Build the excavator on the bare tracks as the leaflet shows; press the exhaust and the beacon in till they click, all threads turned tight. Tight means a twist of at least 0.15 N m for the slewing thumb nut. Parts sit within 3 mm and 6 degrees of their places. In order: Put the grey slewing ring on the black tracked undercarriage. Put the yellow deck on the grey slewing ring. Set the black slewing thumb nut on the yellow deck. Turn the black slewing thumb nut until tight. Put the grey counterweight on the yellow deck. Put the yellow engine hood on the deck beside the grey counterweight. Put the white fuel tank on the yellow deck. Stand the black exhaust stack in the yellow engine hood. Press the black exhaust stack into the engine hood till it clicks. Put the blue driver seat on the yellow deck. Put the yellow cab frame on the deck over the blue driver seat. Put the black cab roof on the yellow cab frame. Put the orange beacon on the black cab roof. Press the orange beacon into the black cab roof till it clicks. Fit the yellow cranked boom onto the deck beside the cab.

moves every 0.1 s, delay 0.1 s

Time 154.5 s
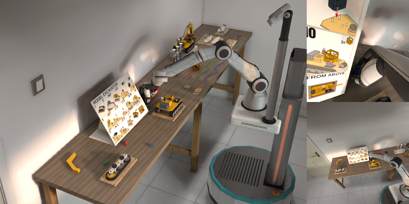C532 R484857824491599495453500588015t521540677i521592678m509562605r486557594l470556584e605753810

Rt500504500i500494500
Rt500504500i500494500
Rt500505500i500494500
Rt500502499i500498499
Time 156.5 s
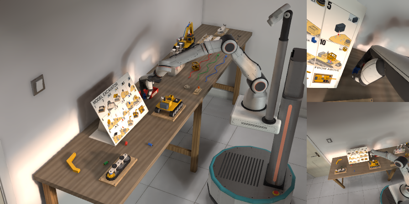C532 R486842823493600493430500571007t521545677i522583678m509563590r486559580l469560573e616744813

R513480498500481501500
R515483499499481500500
R517485498499481499500
R518487498499481500500
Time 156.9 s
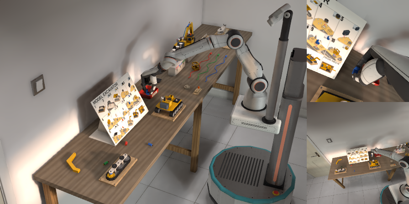C532 R490834822494600492414499552007t521545677i522583678m509564589r485560580l469559572e625737817

R519491497499481500500
R520494497499481500500
R521496497499481499500
R521497497499481499500
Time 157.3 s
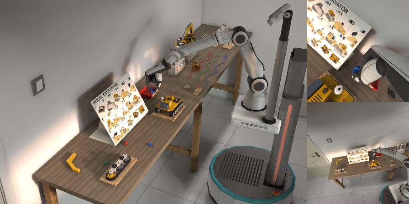C532 R498829821497600491402499521007t521545677i522583678m509564589r485560580l469559572e633733819

R520499496499481499500
R520500496499481499500
R522500496499481499500
R521499496499481499500
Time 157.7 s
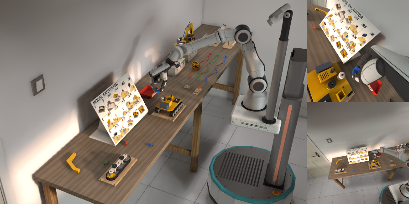C532 R506829819500600491400500495007t521545677i522583678m509564589r485560580l469559572e637731821

R521500495498480499500
R521500494498481499500
R522500494499481498500
R522500494499481498500
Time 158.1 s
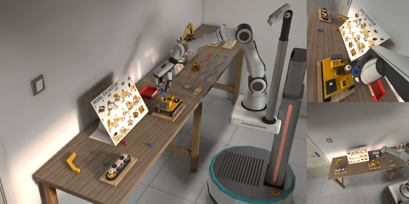C532 R515828817503600491407499464007t521545677i522583678m509564589r485560580l469559572e640731822

R522500493499480498500
R522499492499480498500
R523500491499480498500
R523501490499481498500
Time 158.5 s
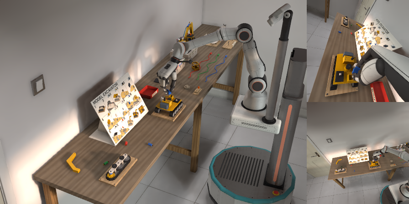C532 R524828814506600493421500438007t521545677i522583678m509564589r485560580l469559572e640730823

R523503489499481498500
R523507488499481498500
R517514491499483498500
R511518494499486498500
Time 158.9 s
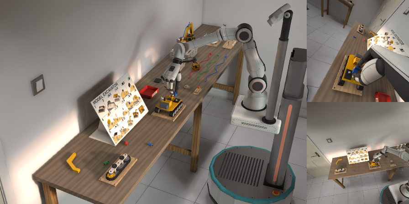C532 R534830809508600494442500418007t521545677i522583678m509564589r485560580l469559572e640731823

R506513497
R503505499500498499500
hold
hold
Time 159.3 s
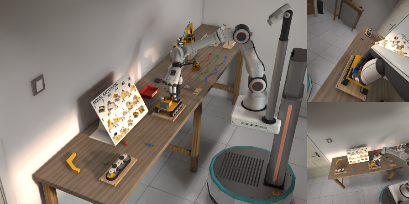C532 R536835808509599495453500412007t521545677i522583678m509564589r485560580l469559572e636732824

hold
hold
R502499500
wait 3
R500501500499501502500t503512497r500501499
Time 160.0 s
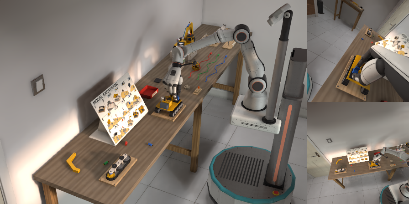C532 R537835808510599495453500412007t521545677i522583678m509564589r485560580l469559572e636732824

R499502501498502503500
R499505501498502503500
R500507500
R501506500
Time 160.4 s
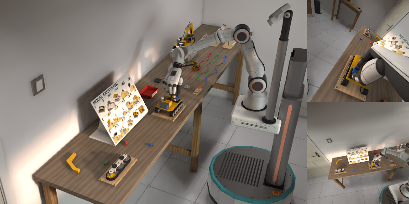C532 R536837808506600493451497413007t523545677i522583678m509564589r486561579l469559572e636732824

hold
Rt501512497
hold
Rt500509498i501492497
Rt500503499i500497499
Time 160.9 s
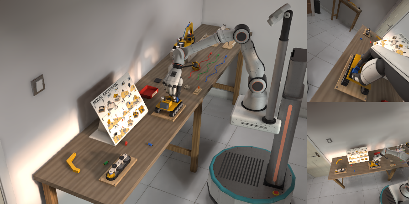C532 R535838808506600493451497413007t523545677i522583678m509564589r486561579l469559572e636732824

Rt500499500i500501500
Ri500501500
Rt501498500i500502500
Rt501497500i500502500
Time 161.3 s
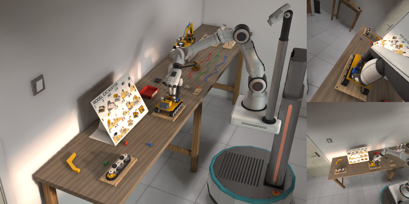C532 R535838808506600493451497413009t522544677i522585678m509564589r486561579l469559572e636732824

Rt500494500i499507500m500499502r500499502l500499502
Rt500487500i499513500m500501505
Rt499480500i499516500m500499507r500497509l501497507
Rt499480500m499498511r500498506l501499504
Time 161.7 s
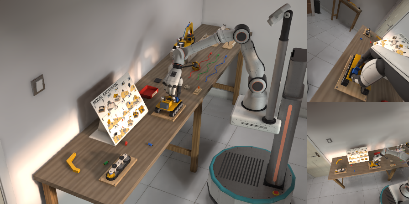C532 R535838807506600493451497413017t522539676i522592678m509564592r486560581l468558573e636732824

Rt499495500r500496506l501498508
Rt500505500m500500503r500498505l501499506
Rm500500503
Rm500500503l501500502
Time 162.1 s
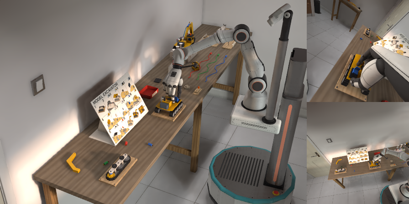C532 R536838807506600493451497413034t521527676i521604679m509562601r486556590l469555583e636732824

R501497500m500500503r500501502l501500501
R501488501m500500502r500501502
R502478502r500501502
R505471511500501500500
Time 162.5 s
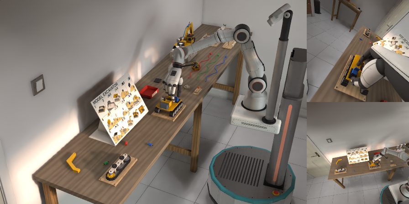C532 R535835808506600493451497413032t521529676i521604679m509562605r486557593l470555584e637732824

R508471521500502500500
R512479535500503500500
R516489546501504500500
R517498551501505500500
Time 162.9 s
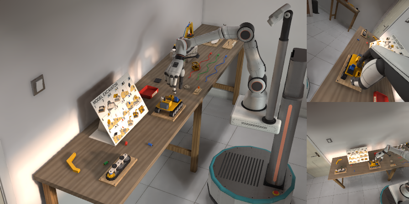C532 R539825819505600493448497415032t521529676i521604679m509562605r486557594l470555584e643730825

R517501552501506499500
R518503551501507499500
R518503552501507500500
R517504550501506500500
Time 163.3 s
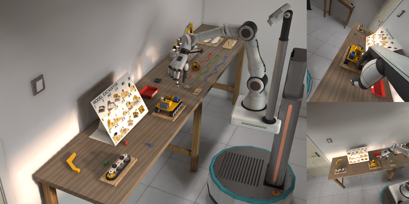C532 R546825841503600493440497420032t521529676i521604679m509562605r486557594l470555584e646729829

R517504551502506499500
R517504550502507499500
R517503550502507500500
R517504550502507500500
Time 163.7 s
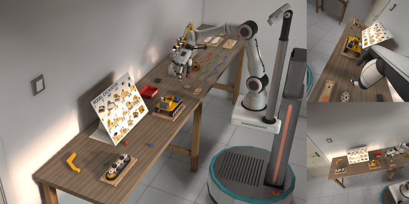C532 R553827863502600494432497427032t521529676i521604678m509562605r486557594l470555584e648729834

R517504551502508500500
R516504549502507500500
R517503549502507500500
R516503550502508500500
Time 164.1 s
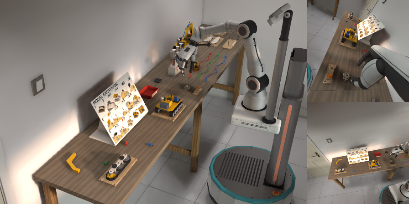C532 R560829885501600495424497435032t521529676i521604678m509562605r486557594l470555584e648731841

R517503550502508500500
R517503549502507499500
R517503550502507499500
R516504550502507500500
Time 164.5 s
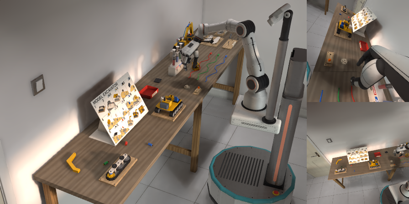C532 R566830904501600496418498443032t521529676i521604678m509562605r486557594l470555584e647734849

R516503549502507500500
R516503550502507500500
R516503549502506500500
R516504550502506500500
